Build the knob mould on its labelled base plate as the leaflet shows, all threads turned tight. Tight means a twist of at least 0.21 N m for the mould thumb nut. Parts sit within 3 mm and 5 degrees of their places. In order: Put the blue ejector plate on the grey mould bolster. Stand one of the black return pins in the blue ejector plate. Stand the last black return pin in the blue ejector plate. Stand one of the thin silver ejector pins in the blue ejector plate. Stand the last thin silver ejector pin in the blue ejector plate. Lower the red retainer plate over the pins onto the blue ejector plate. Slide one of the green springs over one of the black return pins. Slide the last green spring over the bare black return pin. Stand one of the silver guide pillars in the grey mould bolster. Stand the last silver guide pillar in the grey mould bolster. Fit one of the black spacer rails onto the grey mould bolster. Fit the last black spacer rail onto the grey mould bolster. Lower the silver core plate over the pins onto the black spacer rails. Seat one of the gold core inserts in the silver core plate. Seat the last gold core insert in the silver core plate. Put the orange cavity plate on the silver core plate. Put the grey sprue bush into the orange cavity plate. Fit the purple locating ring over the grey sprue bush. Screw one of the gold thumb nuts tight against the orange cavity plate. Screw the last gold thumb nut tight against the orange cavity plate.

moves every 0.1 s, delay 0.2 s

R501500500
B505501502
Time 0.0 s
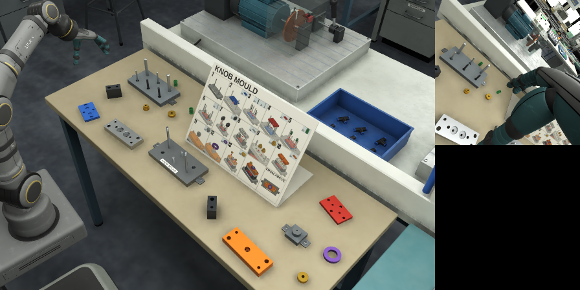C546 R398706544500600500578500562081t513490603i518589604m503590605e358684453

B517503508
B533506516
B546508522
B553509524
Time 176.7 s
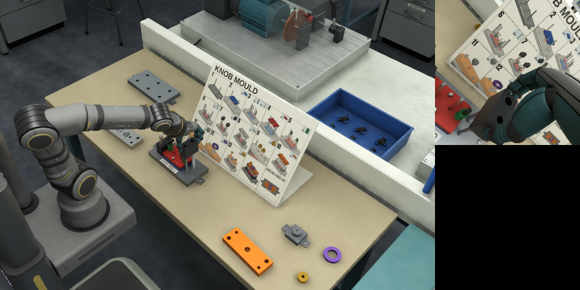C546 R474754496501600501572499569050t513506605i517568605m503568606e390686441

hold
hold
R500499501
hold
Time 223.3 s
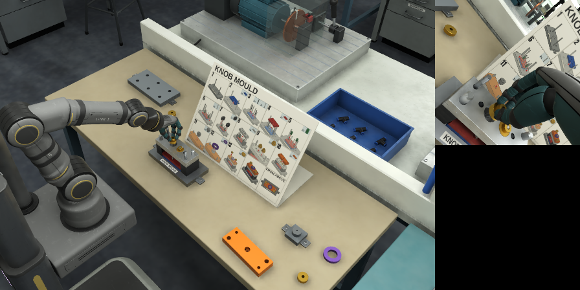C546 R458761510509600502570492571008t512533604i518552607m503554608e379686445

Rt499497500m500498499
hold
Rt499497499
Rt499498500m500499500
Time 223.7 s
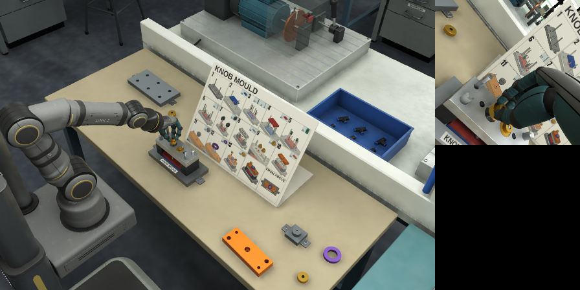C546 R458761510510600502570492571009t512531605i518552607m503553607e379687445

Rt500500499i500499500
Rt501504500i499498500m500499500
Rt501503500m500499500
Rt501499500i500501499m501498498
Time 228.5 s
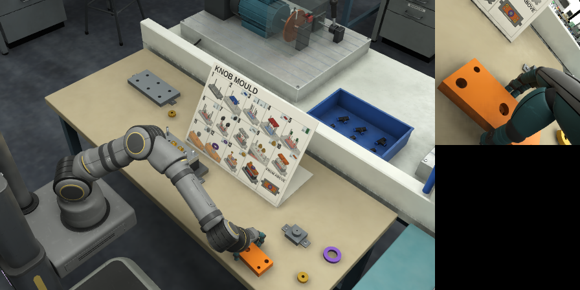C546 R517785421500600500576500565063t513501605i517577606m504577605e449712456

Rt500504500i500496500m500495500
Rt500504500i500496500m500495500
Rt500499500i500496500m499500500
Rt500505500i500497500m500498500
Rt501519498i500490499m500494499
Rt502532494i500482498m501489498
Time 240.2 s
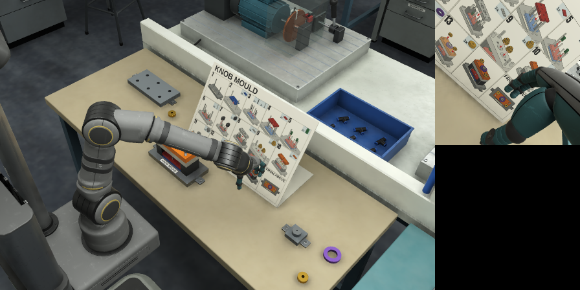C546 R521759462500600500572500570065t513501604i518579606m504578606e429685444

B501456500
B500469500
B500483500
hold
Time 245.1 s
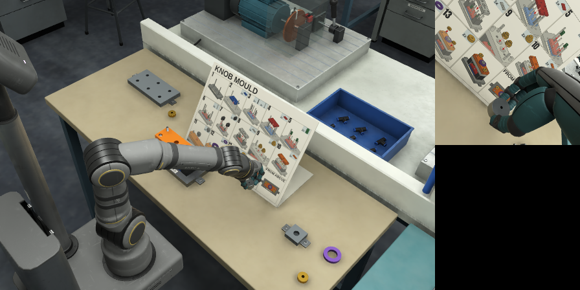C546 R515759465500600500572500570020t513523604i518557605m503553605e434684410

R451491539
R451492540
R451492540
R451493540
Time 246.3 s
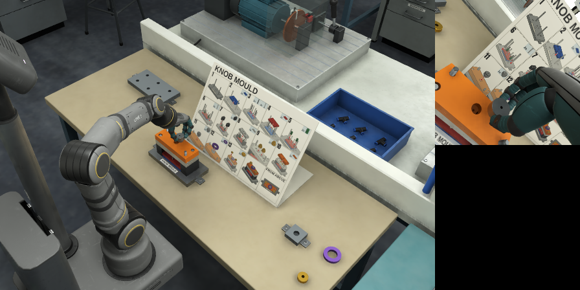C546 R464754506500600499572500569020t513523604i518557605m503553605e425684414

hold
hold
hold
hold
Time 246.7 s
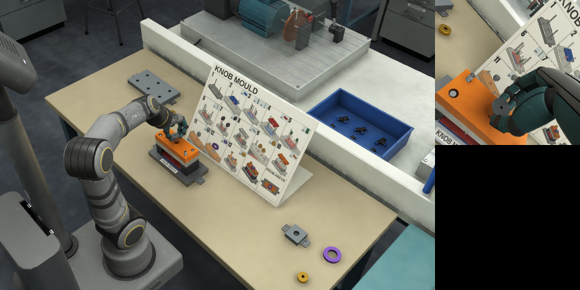C546 R462757508500600500572500570020t513523604i518557605m503553605e426684416

hold
Rt500512497m501496499
R502500499
hold
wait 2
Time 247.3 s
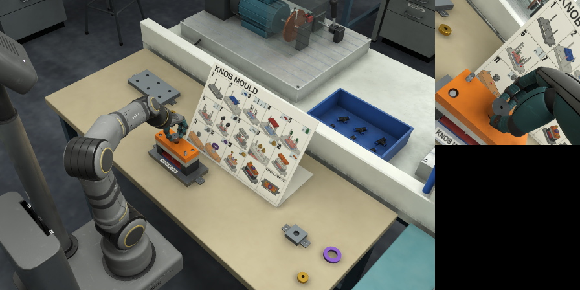C546 R462757508500600500572500570020t513523604i518557605m503554605e426684416

R501499499
R502500498502500501500
R503502497505500502500
R503504497
R502505498
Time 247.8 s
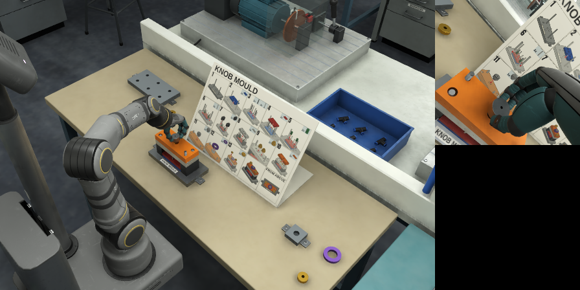C546 R462757507499600501572500570020t513522604i518557605m503554605e425684415

R501506499
R501506500500500501500
R501505500
R501503500
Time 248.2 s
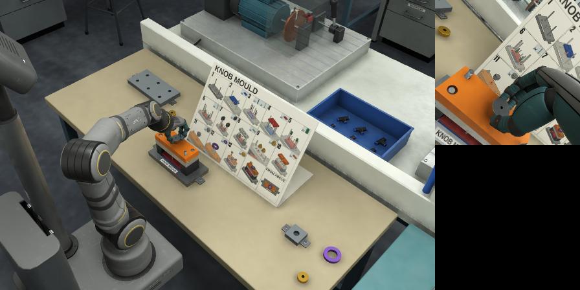C546 R463758507498600504572498570020t513522604i518557605m503554605e425684414

hold
hold
Rt500509498i500493499m500496499
Rt500503500i500498500m500499500
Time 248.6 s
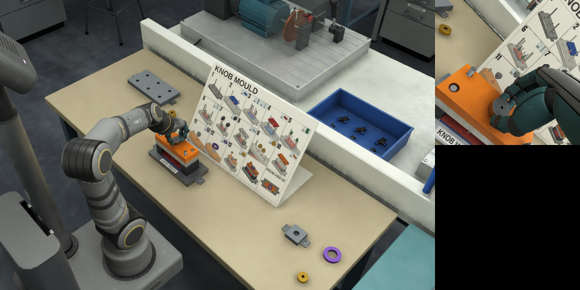C546 R463760507497600504572499570021t513522604i518557605m503554606e425684415

R501499500t500499500i500501500m500501500
R501498500t500499500i500501500m500501500
Rt500498500i500502500m500502500
R501497500t500498500i500502500m500503500
R501491499t500494500i500506500m500507500
R504485497t500489500i500511500m500513500
R514484490t500485500i500515500m500516499
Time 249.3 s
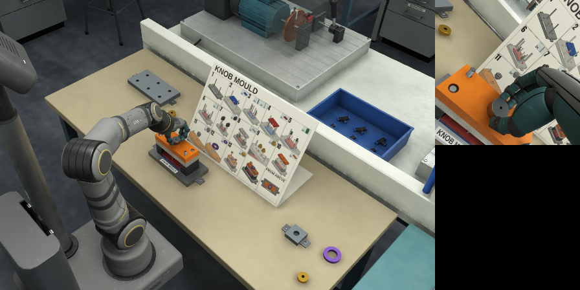C546 R463759507497600504572499570025t513520605i518559605m503556606e425684415

R527487481t500482500i500518500m500518499
R540493470499500500500t500484500i500514500m500516499
R548497463
R553500460499500499500
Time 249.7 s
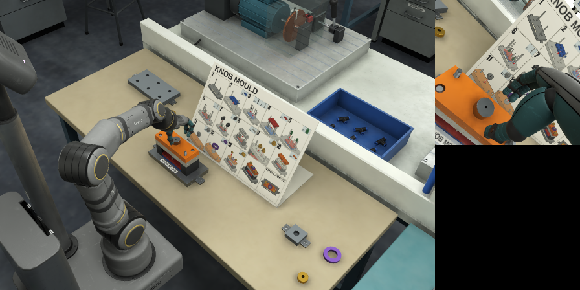C546 R469754502497600505572499570061t513503605i518578606m503575605e424685410

R554501459
R554503459
R554504459
R554505460499500499500
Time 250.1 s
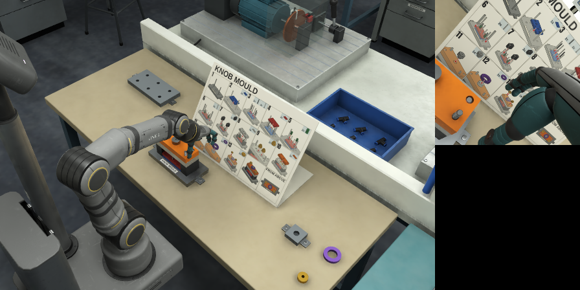C546 R487754488498600504572499570075t513495605i518583606m503583605e426685406

R554506460
R553507459498500499500
R553508459
R553508459
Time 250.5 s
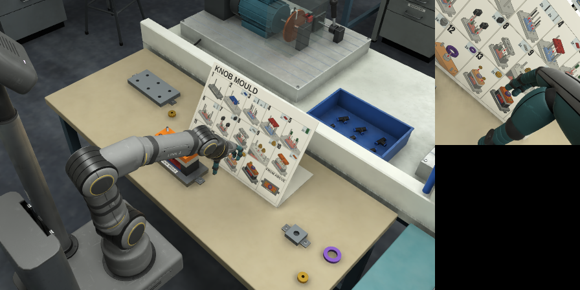C546 R504755475498600504572499570075t513495605i518583606m503583605e430684407

R554509460
R554509460499500499500
R554510460
R554510460499500498500
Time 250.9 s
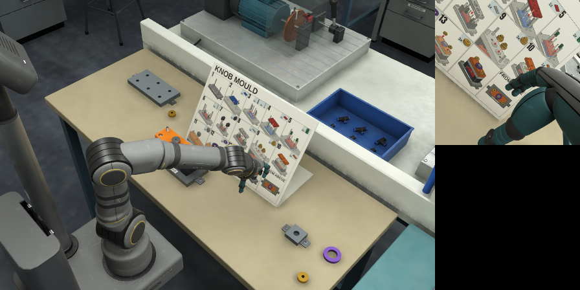C546 R523758460498600503572500570075t513495605i518583606m503583605e439684415

R553512460
R552513460e553526527
R552514460
R552516461499500499500
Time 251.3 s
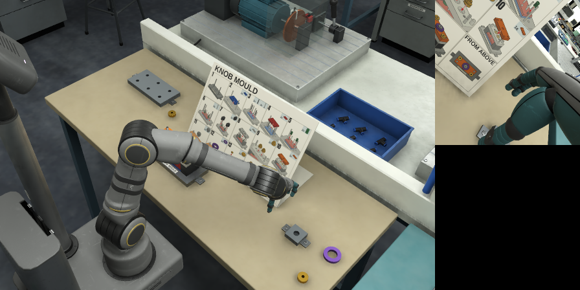C546 R545763444499600501571500570075t513495605i518583606m503583605e459691434

R552518461
R550521462
R548524463
R538527471
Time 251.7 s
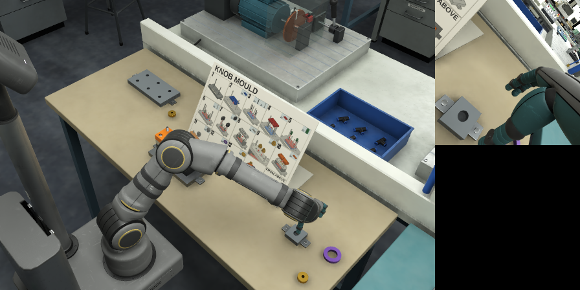C546 R564768429499600500571500570075t513495605i518583606m503583605e479704433

R527527480
R514521490
R506513496499501498500
hold
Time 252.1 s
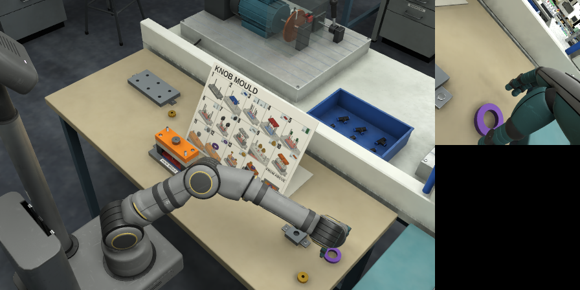C546 R577778419499600501571500570075t513495605i518583606m503583605e490716426

hold
R500500501500500500500
hold
hold
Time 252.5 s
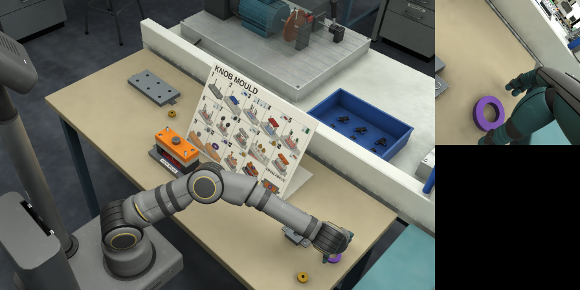C546 R578781419500600500571500570075t513495605i518583606m503583605e490717426

hold
hold
R499499500
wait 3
R499505501t500502500i500498500m500496501
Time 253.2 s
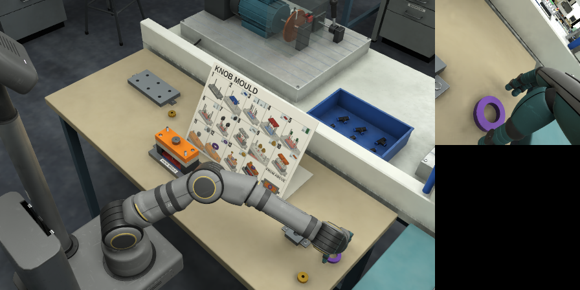C546 R577781419500600500571500570075t513495605i518583606m503583605e490716426

R499511501t500504500i500496500m500494501
R499514501t500504500m500495500e503506504
R500513501t500504500i500497500m500496500
R500509501t500504500i500497500m500495500
Rt500504500i500497500m500495500
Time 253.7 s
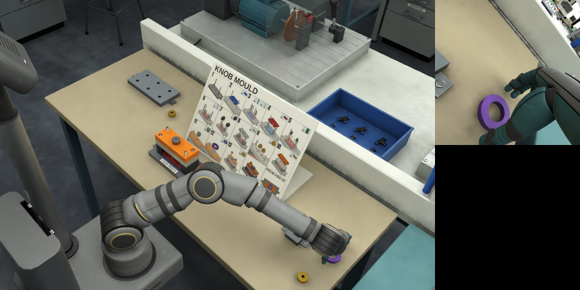C546 R577784419500600500571500570067t513499605i518579606m503578605e491718427

Rt500504500i500497500m500495500
R499500500t500503500i500497500m500495500
Rt500503500i500497500m500495500
Rt500503500i500497500m500495500
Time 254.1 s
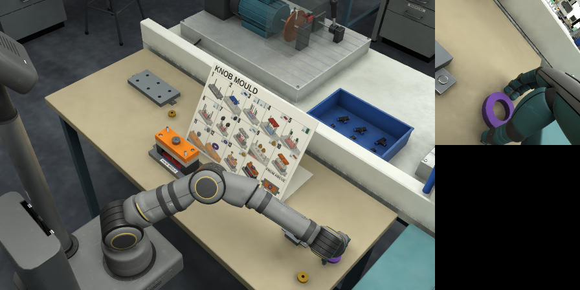C546 R577786419500600500571500570058t513503605i518576606m503573605e491718427

Rt500503500i500497500m500495500
Rt500504500i500496500m500495500
Rm500495500
Rt500504500i500496500m500495500
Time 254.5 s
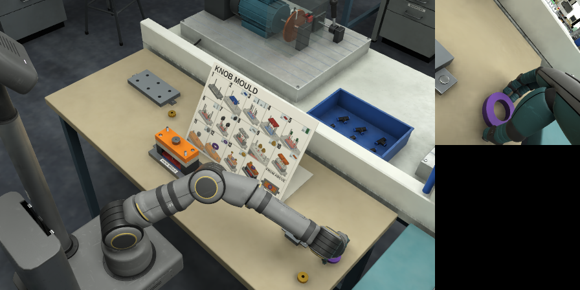C546 R577786419500600500571500570051t513506605i518572606m503568605e491718427

Rt500499500i500496500m501500500
Ri500496500
R500498500i500495500
R496489504i500495500
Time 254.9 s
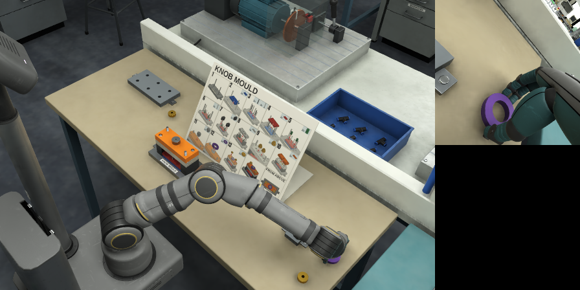C546 R577786419500600500571500570047t513507605i518568606m503566606e491718427

R490478508500499500500i500499500m500499500
R477470518500497500500t500507499i500498499m499497499
R465469527500495500500t501513499i500495499m499496499
R457472534500494500500t501515499i499492499m500495499
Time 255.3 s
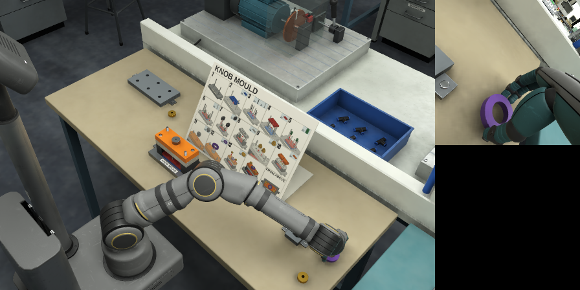C546 R575781421500600500571500570047t513506605i518565606m504566606e487713429

R453475537500494501500i499491499
R451479538500494501500t500514499i499489499m500493499e455466512
R451481538500494501500i500489498m500493499
R451483538500493501500
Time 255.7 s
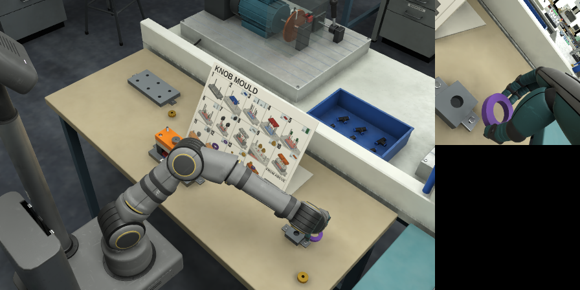C546 R562772431501600500567499575044t513509605i518565605m503565605e476702434

R451483538500493501500t500515498
R450484539500493501500
R450485539500493501500
R450486539500493501500
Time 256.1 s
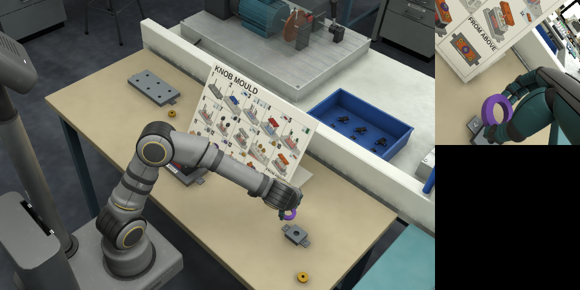C546 R542765446501600500560499580043t513508605i518563605m503563605e454688432

R450487539500493501500
R450488539500493501500
R451488538500493500500
R451488539500493500500
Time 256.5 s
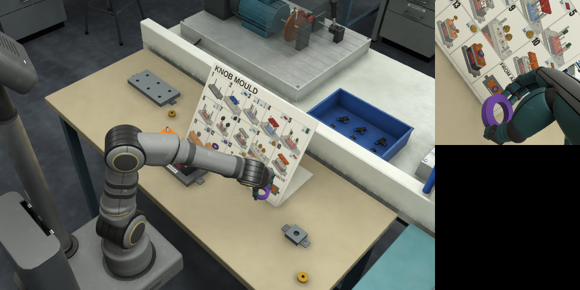C546 R525761459500600500554500584043t513508604i518563605m503563605e443684421

R450489539500493500500
R450490539500494501500
R450491539500494501500
R450491539500493501500
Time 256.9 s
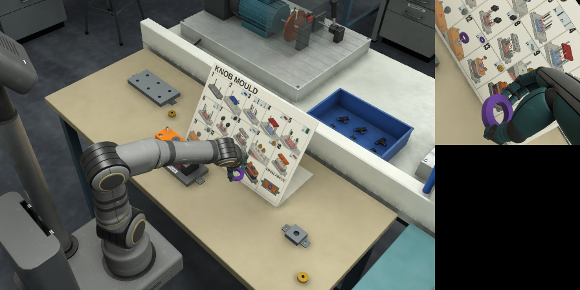C546 R505756475501600500545500589043t513508604i518563605m503563605e434684407

R450492539501493501500
R450493539501493501500
R450494539501493501500
R451496539500493501500
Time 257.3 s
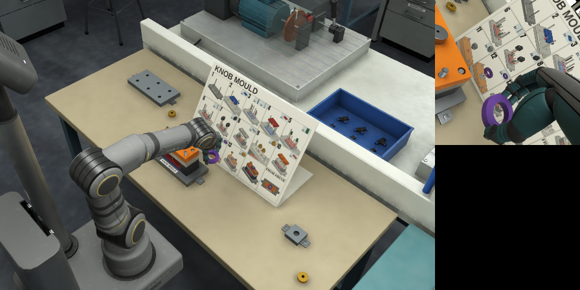C546 R486753489501600500538500593043t513508604i518563605m503563605e431685406

R453498538500494501500
R460503532500495500500
R469507524501496500500
R483509513
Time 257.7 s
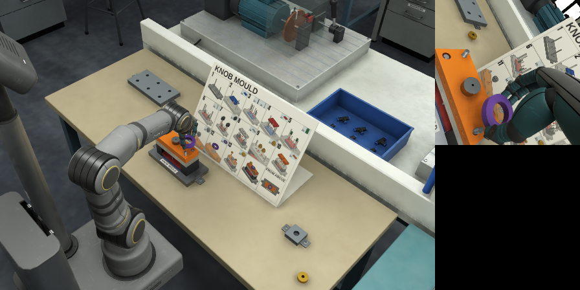C546 R468752503500600499530500595043t513508604i518563605m503563605e431684410

R494508505
R500505501
hold
hold
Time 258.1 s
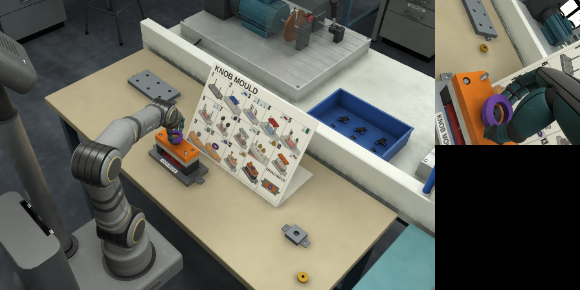C546 R462755508501600500528500596043t513508604i518563605m503563605e431684412

hold
hold
hold
R502500499
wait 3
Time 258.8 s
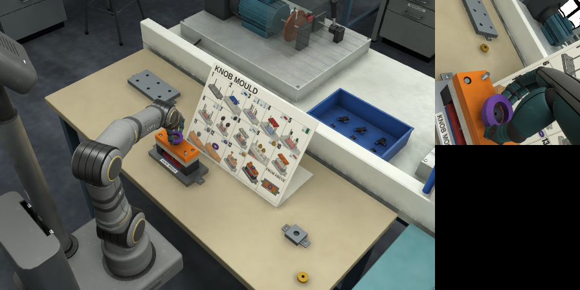C546 R462756507500600500528500596043t513508604i518563605m503563605e431684412

R501498501499500496500
R500497502498500493500
R500498502499500493500
R500501501
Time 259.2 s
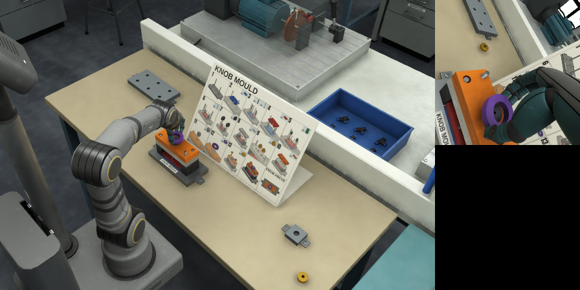C546 R462755508503600500528499596043t513508604i518563605m503563605e431684412

R501502500500500499500
hold
hold
hold
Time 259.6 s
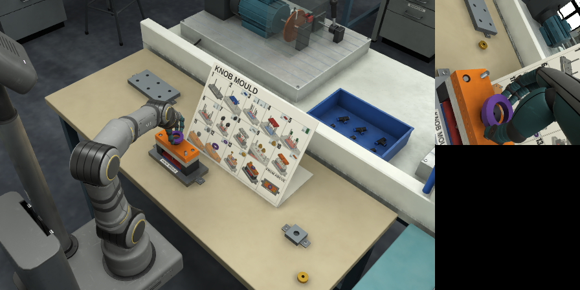C546 R462756508508600499528499596043t513508604i518563605m503563605e430684412

hold
R501501500
R501502500
R501505500
R501506500t502516498i498492498m501494498
R501507500
R501507500
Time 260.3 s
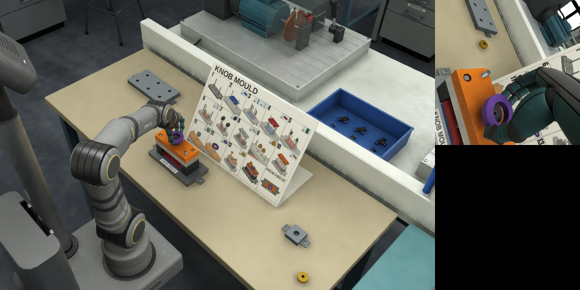C546 R462756508508600499528499596043t513508604i518563605m503563605e430684413

R501499500
hold
Rt499515499i500492499m501495499
R501499500
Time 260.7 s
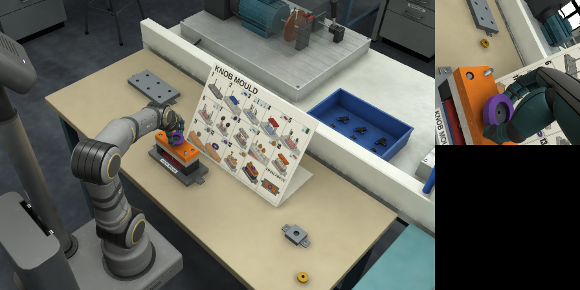C546 R462758508508600499528499596043t514508604i517564605m504563605e430684413

hold
hold
hold
R501500501
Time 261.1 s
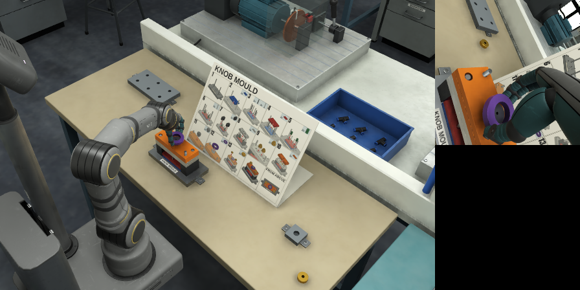C546 R462757508508600499528499596043t513508604i517564605m504563605e430684413

R500500501
R500500500
hold
R501500499
hold
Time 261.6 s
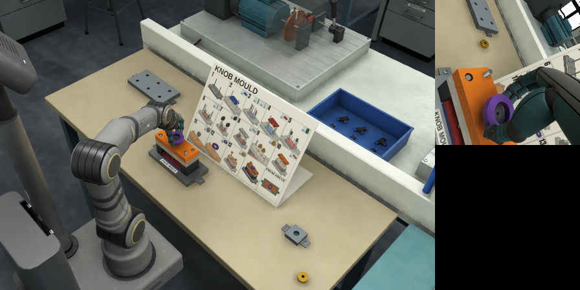C546 R462757508508600499528499596043t513508604i517564605m504563605e430684413

R502500500
hold
R501499500
hold
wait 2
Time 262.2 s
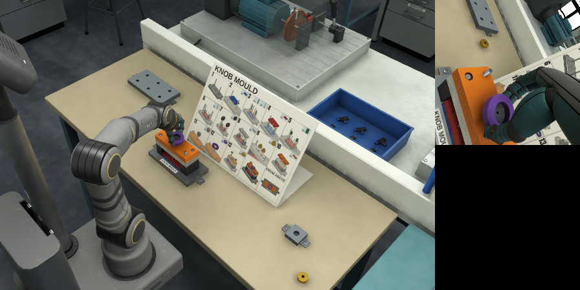C546 R462757508508600499528499596043t513508604i517564605m504563605e430684413

R501500500499500500500
R501500501496501498500
R500501502494501496500
R500503501
R500505501497500498500
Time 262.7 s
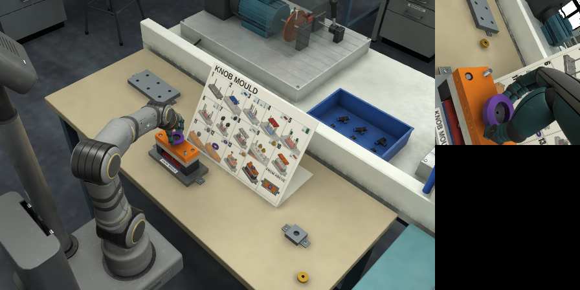C546 R462757508509600496528501596043t513508604i517564605m504563605e430684414

R501507500
R501507500
R501506499
R501505500
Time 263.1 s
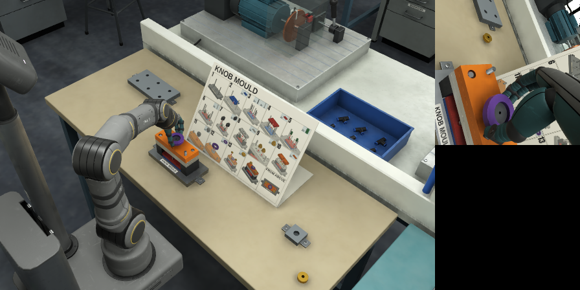C546 R462759508512599492528504596043t513508604i517564605m504563605e431684416

Rt499516498i501492499m500494498
R501500500
hold
hold
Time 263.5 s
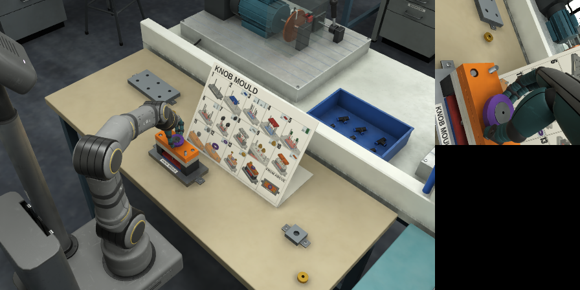C546 R462760508512599493528503596043t513508604i517563605m504563605e431684416

hold
R501500500
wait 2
Rt501515499i499492499
R500501501
R500501500
